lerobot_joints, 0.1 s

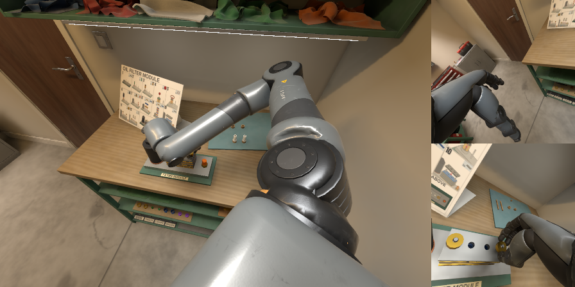R joints 60 77 -81 132 58 -105 156, 455 -297 117, 0 -1 -100, 10 -100 1, 19, tips 9 29 123, 25 65 124, 6 64 124, -13 42 57. L joints 20 47 -7 128 39 -97 36, 541 272 255, 0 0 -100, -100 0 0, 96, tips 17 13 122, 29 -106 123, 6 -107 125, -18 -107 121. Torso joints 731. Base. Head -48 48. Camera 102 -59 625, 45 -50 -74, -74 -67 0
{"right_j1.pos": 59.8, "right_j2.pos": 77.2, "right_j3.pos": -81.2, "right_j4.pos": 132.2, "right_j5.pos": 57.6, "right_j6.pos": -104.8, "right_j7.pos": 155.6, "right_grip.pos": 20, "right_thumb_x.pos": 9.2, "right_thumb_y.pos": 28.5, "right_thumb_z.pos": 122.8, "right_index_x.pos": 25.2, "right_index_y.pos": 64.8, "right_index_z.pos": 123.8, "right_middle_x.pos": 5.6, "right_middle_y.pos": 63.8, "right_middle_z.pos": 123.6, "right_ring_x.pos": -13.5, "right_ring_y.pos": 41.8, "right_ring_z.pos": 56.7, "left_j1.pos": 19.8, "left_j2.pos": 47.2, "left_j3.pos": -6.7, "left_j4.pos": 128.2, "left_j5.pos": 39.1, "left_j6.pos": -96.9, "left_j7.pos": 36.2, "left_grip.pos": 100, "left_thumb_x.pos": 16.9, "left_thumb_y.pos": 12.7, "left_thumb_z.pos": 121.9, "left_index_x.pos": 29.1, "left_index_y.pos": -106.0, "left_index_z.pos": 123.5, "left_middle_x.pos": 5.6, "left_middle_y.pos": -106.9, "left_middle_z.pos": 124.6, "left_ring_x.pos": -18.0, "left_ring_y.pos": -107.0, "left_ring_z.pos": 121.0, "t1.pos": 731.4, "forward.pos": 0.0, "left.pos": 0.0, "turn_left.pos": 0.0, "pan.pos": -48.1, "tilt.pos": 48.0}

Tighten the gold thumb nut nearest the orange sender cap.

{"right_j1.pos": 60.3, "right_j2.pos": 83.4, "right_j3.pos": -85.9, "right_j4.pos": 137.5, "right_j5.pos": 46.4, "right_j6.pos": -95.5, "right_j7.pos": 141.2, "right_grip.pos": 22, "right_thumb_x.pos": 10.6, "right_thumb_y.pos": 28.2, "right_thumb_z.pos": 121.8, "right_index_x.pos": 25.1, "right_index_y.pos": 66.2, "right_index_z.pos": 123.0, "right_middle_x.pos": 5.6, "right_middle_y.pos": 65.8, "right_middle_z.pos": 123.6, "right_ring_x.pos": -13.5, "right_ring_y.pos": 41.7, "right_ring_z.pos": 56.7, "left_j1.pos": 19.9, "left_j2.pos": 47.3, "left_j3.pos": -6.6, "left_j4.pos": 128.5, "left_j5.pos": 39.2, "left_j6.pos": -97.2, "left_j7.pos": 36.3, "left_grip.pos": 100, "left_thumb_x.pos": 16.9, "left_thumb_y.pos": 12.7, "left_thumb_z.pos": 121.9, "left_index_x.pos": 29.1, "left_index_y.pos": -106.0, "left_index_z.pos": 123.5, "left_middle_x.pos": 5.6, "left_middle_y.pos": -106.9, "left_middle_z.pos": 124.6, "left_ring_x.pos": -18.0, "left_ring_y.pos": -107.0, "left_ring_z.pos": 121.0, "t1.pos": 730.0, "forward.pos": -0.1, "left.pos": 0.0, "turn_left.pos": 0.0, "pan.pos": -48.0, "tilt.pos": 48.0}
